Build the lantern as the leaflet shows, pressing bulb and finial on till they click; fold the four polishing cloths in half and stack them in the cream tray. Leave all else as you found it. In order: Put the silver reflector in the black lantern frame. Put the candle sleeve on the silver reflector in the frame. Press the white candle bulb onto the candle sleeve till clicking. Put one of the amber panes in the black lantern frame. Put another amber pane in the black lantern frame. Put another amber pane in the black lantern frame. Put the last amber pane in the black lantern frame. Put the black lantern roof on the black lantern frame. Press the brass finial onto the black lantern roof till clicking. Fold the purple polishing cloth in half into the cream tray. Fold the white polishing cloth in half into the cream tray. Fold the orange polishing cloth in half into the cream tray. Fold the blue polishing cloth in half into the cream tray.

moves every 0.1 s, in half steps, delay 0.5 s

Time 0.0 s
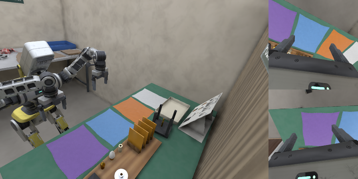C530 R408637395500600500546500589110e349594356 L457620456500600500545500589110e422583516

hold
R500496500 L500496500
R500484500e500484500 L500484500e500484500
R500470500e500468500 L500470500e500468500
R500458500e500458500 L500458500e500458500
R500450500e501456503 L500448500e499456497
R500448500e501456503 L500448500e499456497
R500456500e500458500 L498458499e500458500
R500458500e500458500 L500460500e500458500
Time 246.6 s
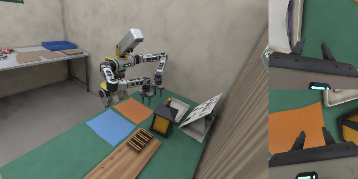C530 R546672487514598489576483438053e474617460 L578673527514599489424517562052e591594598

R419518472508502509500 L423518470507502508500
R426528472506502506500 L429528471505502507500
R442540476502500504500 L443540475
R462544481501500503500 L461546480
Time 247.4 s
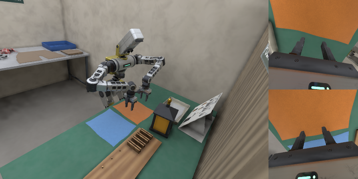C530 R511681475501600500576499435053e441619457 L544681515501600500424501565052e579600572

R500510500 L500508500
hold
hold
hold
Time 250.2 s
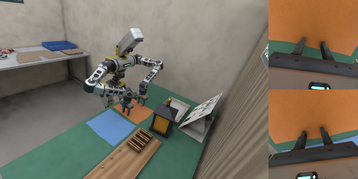C530 R508692474500600500576500435043e440622458 L542692513500600500424500566046e577607568

L502508501500500500508
R501506498500500500497
L503508499500500500508
R501508498500500500497
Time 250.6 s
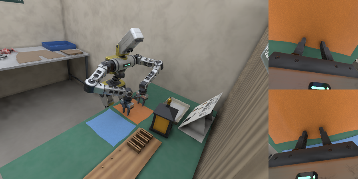C530 R508692474500600500576500435038e440622458 L542692513501600500424500565044e577606568

L502508501500500500508
R499506497500500500497
L502508501500500500508
R499508497500500500497
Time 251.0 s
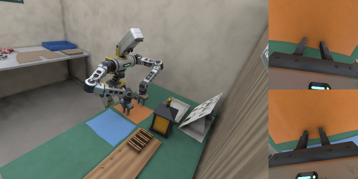C530 R508692474500600500576500435034e440622458 L542692513500600500424500565041e577607568

L502508501500500500508
R499506497500500500497
L503508499501500498508
R499508497500500500497
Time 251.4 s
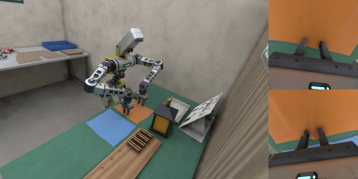C530 R508692474500600500576500435029e440622458 L542692513500600500424500565039e577607568

L502508501500500500508
R501506498500500500497
L503508499500500500508
R499508497500500500497
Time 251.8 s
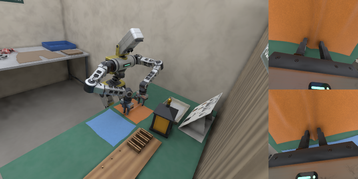C530 R508692474500600500576500435025e439622458 L542692513500600500424500565036e577606568

L500508500500500500508
R499506497500500500497
L502508501500502500508
R498508499500500500497
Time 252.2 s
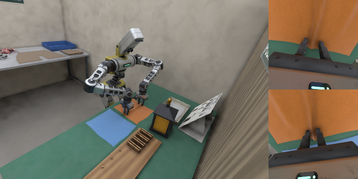C530 R508692474500600500576500435020e440622458 L542692513500600500424500565034e577607568

L502508501501500498508
R499508497500500500497
L503508499500500500508
R499506497500502500497
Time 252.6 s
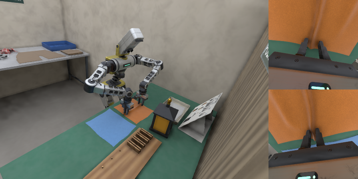C530 R508692474500600500576500435016e439622458 L542692513500600500424500566031e577607568

L503508499500500500508
R499508497500500500497
L502508501500500500508
hold
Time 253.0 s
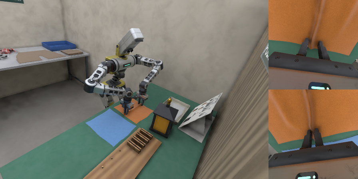C530 R508692474500600500576500435011e439622458 L542692513500600500424500566029e577606568

L502508501500500500508
hold
L503508499501500498508
hold
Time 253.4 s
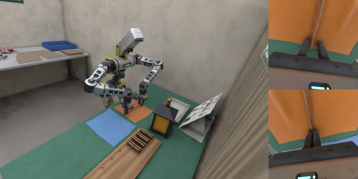C530 R508692474501600500576500435003e439622458 L542692513500600500424500565026e577607568

L503508499500500500508
hold
L502508501500500500508
hold
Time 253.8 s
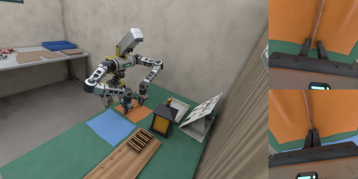C530 R508692474501600500576500435003e439622458 L542692513500600500424500565024e577607568

L502508501500500500508
hold
R498506499 L503508499501500498508
hold
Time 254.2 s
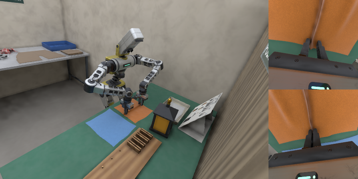C530 R508692474501600500576500435003e439622458 L542692513500600500424500565021e577607568

L502508501500500500508
R499508497
L502508501500500500508
hold
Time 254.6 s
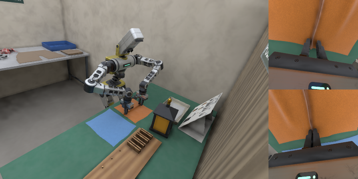C530 R508692474501600500576499435003e439622458 L542692513500600500424500565019e577607568

L503508499500500500508
hold
L503508499500502500508
hold
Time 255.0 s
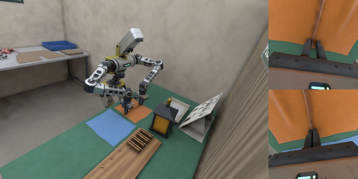C530 R508692474501600500576499435003e439622458 L542692513500600500424501565016e577606568

L502508501501500498508
hold
L502508501500500500508
L503508499500500500490
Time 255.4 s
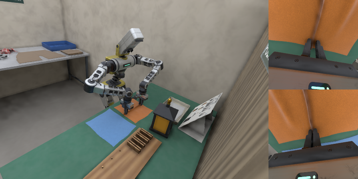C530 R508692474501600500576500435003e439622458 L542692513500600500425500566014e577607568

L503508499500500500494
hold
hold
hold
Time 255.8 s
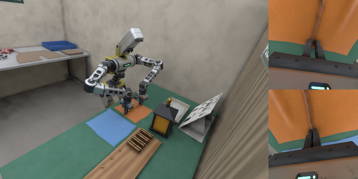C530 R508692474501600500576500435003e439622458 L542692513501600500424501565011e577606568

hold
R498498499 L502498501
R498484499 L501484503
R499464497 L499464502
R499446497 L500446500
R498436499 L500434500
R500428500 L500428500
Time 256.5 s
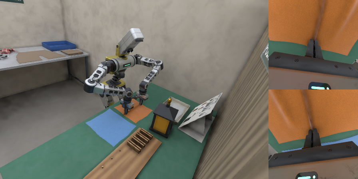C530 R508692474501600500576500435003e439622458 L542692513501600499424501565003e577606568

R500426500 L502426501
R498426499 L502426501
R498426499 L500426500
R500426500 L500426500
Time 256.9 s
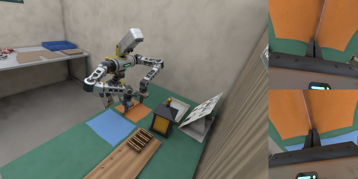C530 R508683474501600500576500435003e438619458 L542683513500600499424501565003e578600570

R503430502 L503430502
R510436503 L509436505
R522448510e530476496 L521448512
R534460517500498500500e541476496 L531460518
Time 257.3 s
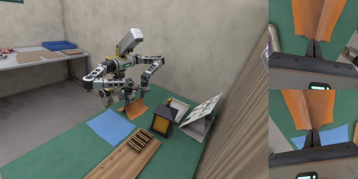C530 R508666474501600500576499435003e437614458 L542666513500600499424501565003e578592573

R546472524 L544474527502498501500e516484537
R557484530499498502500 L556484532
R565490532 L561490535501498498500
R566494533500498500500 L564492537501496498500
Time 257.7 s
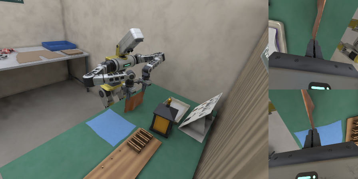C530 R509651475501600500576499435003e442609457 L543651514500600499424501566003e578586577

R565494535501496498500 L563492536
R565494535 L563494536500498500500
R566494533500498500500 L564494537500498500500
R567494531498498499500 L564494534
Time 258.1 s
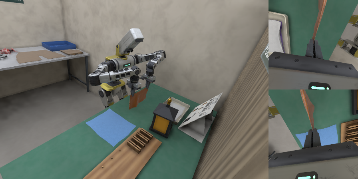C530 R520646480500600500577500436003e456606457 L553646520500600500424500565003e583584587

R568494527498498496500 L566494530499498497500
R569494521497498494500 L567496524497498494500
R570496514493498492500 L570496514494498490500
R571498508491500488500 L573498509493498489500e504500530
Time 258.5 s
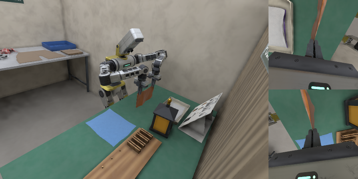C530 R535644488500600500578500437003e472604460 L567644528500600500422500563003e588586598

R574500503490500485500 L574498503491500488500
R574500499490500485500 L573498500490500485500
R574500499488500484500 L574500499488500484500
R573500498488500484500 L573502498488500484500
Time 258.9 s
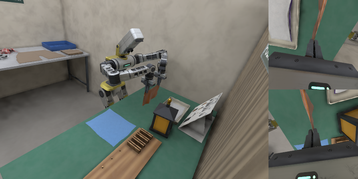C530 R550643493503600498579497439003e486603465 L582643534503600498422504562003e591588607

R570500494487500483500 L570502494487500483500
R569502488485500482500 L569500488486500480500
R564502484484500479500 L564502484486500480500
R560502479485500478500 L560504479484500479500
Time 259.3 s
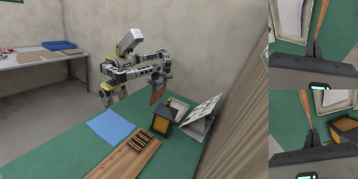C530 R566643494513599491578484439003e495602472 L598643534513599491422516561003e592589612

R558504475483498477500 L558504475483500477500
R556504474483498477500 L556502474483500477500e502506504
R557504473483500477500 L556502474482500478500e502506501
R557504473483502477500 L555504472481500477500
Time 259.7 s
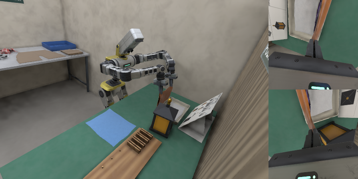C530 R582643492525595481575469442003e502601477 L614643532526595481425532558003e593591615

R556506470482500476500 L556504470482500476500
R555504467482500476500 L555504467483500477500
R555506467482500478500 L555506464482500478500
R555506464482500478500 L555506464482500478500
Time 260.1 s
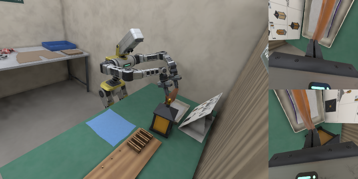C530 R594644487540586470568450447003e505603480 L626644527540586469432551553003e594593615

R548504468484500479500 L548504468486502480500
R541504473488500481500 L539502472487502483500
R531504478491500488500 L531502478489500487500
R523502483493500489500 L525502484493498489500
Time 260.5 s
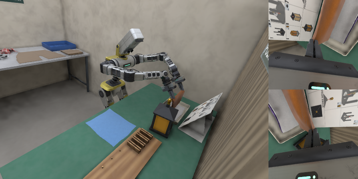C530 R607645480554573459558432455003e509606483 L639645520554573459442568546003e594597612

R518500489495500493500 L516500488495500493500
R511502493498500496500 L509500492496500495500
hold
R500500500498500499500
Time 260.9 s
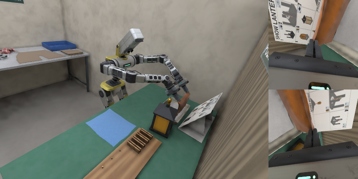C530 R617646473563561451548420463003e512610486 L649646513563561451453580538003e595602608

L500500500
hold
hold
hold
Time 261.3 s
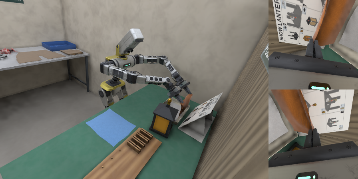C530 R620646471566556450544417465003e513611488 L652646511566556449457583535003e595603607

hold
hold
hold
hold
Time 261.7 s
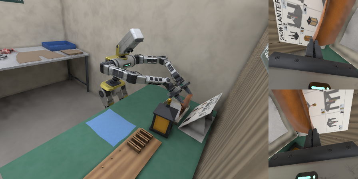C530 R620646471566556449544417466003e513611488 L652646511566556449457583535003e595603607

hold
hold
hold
R497506501 L499506502
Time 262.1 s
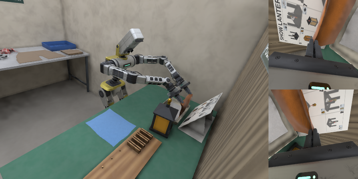C530 R620646471566556449544417466003e513611488 L652646511566556449457583535003e595603607

R495512502502500501500 L497512505499500502500
R492518502 L494518506501500503500
R492522502502500501500 L493522505
R494530503501500503500 L494530503503500502500e500506500
R495536504502500504500 L495536504502500504500e500504496
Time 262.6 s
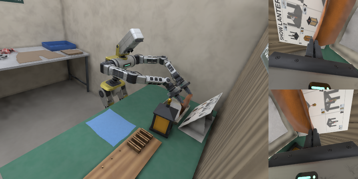C530 R620647471566556449544417466003e513611488 L652646511566556449457583535003e595603607

R493536505502500504500 L493534505502500504500e501508498
R489532507502500504500 L489534507
R484532512502500504500 L486530513502500504500
R482530515502500504500 L482528515502500504500
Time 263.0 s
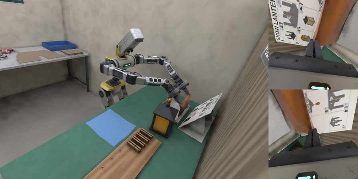C530 R618651472565557450545418465003e512613486 L650651512565557450455582536003e595605608

R480526514502500504500 L479526516502500504500
R480524514502500504500 L479526516504500505500
R479526516504500505500 L479526516504500505500
R478526518506500506500 L479526516506500506500
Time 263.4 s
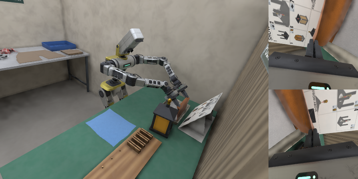C530 R616659474563560451548420463003e511616486 L648659514563560451453580537003e596607608

R477526517505500507500 L478526518505500507500
R478524515505500507500 L478524518505500507500
R479524516505500507500 L478526518505500507500
R478524518505500507500 L481526517506500506500
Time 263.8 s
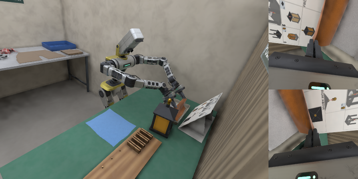C530 R612665477562563453550422461003e510618483 L644665517561563452451578539003e596609611

R477526517505500507500e494500494 L479526516506500506500
R478526515507500508500 L478524518507500508500
R479524516507502508500 L478526518507500508500
R478526518505500507500 L478526518505500507500
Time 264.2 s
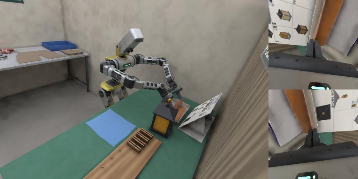C530 R607670481558568456554427458003e508619482 L639670521558568455447573542003e596610613

R479526516505500507500 L479526516505500507500
R479526516507500508500 L479524516507500508500
R479526516507500508500 L479526516507500508500
R479526516507500508500 L481526517507500508500e500500500
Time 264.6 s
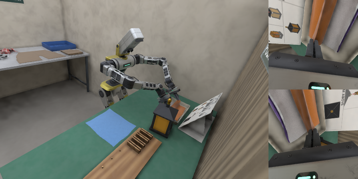C530 R602676484554573459558432455003e507620481 L634676525554573458443568545003e596610615

R481522512505500507500 L482524515506500506500e500500500
R484518512504500505500 L484518512504500505500
R486514508502500504500 L488514509502498504500
R489510507 L491510508502498504500
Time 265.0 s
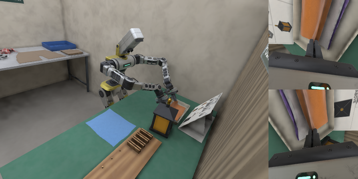C530 R598681488550578462562437452003e506622480 L630681528549578461439563548003e597612616

R493506505501500503500 L494506506
R496504502 L495504504
hold
hold
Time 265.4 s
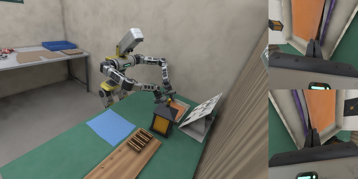C530 R594686491547581465564442450003e506623480 L626686531546581464436559550003e597612617

hold
R499500502500500500514 L502500501500500500513
hold
hold
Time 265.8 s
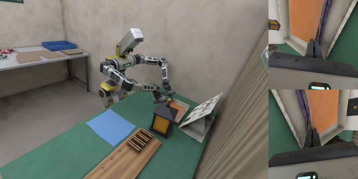C530 R593687491546582465565442450003e505624480 L625687532546582465436558550003e597612617

R500500500
hold
hold
R495490504504500505500 L494490503504500505500
R489478507508500509500 L489478507508500509500
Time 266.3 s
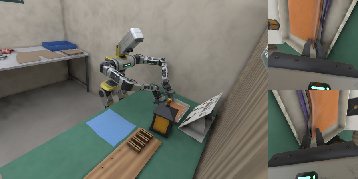C530 R593687492546582465565442450017e505624480 L625687532546582465436558550016e597612617

R485464510512500516500 L484466512512500516500
R483460513514500520500 L483458513514500520500
R486462513515500518500 L485462510515500518500
R491470508513500514500 L490472506513502514500
R495482504507500511500 L494480503507500511500
R496488502503500506500 L496486502503500506500
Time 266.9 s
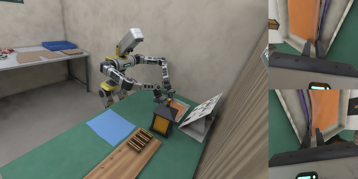C530 R591682493540586469568450447017e505621479 L623682534540586469432550553016e596609618

hold
L500500500502500501500
hold
hold
